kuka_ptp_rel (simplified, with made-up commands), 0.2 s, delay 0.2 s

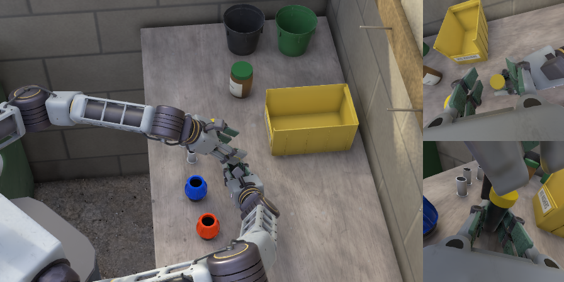R joints -53 135 19 102 -121 -28 41, 657 -202 37, 52 75 -42, 82 -57 -1, 29. L joints 75 7 -70 87 -137 69 41, 657 -195 138, 60 -42 -68, -58 -82 0, 60. Torso joints 278. Camera -239 -825 1637, 47 37 -80, 63 -78 1

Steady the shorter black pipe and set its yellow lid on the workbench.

R: GRIP(0.1)
L: PTP_REL {A1 -0.33, A2 -0.04, A3 -0.26, A4 -0.16, A5 -0.34, A6 -0.39, A7 0.11}
L: GRIP(54.3)
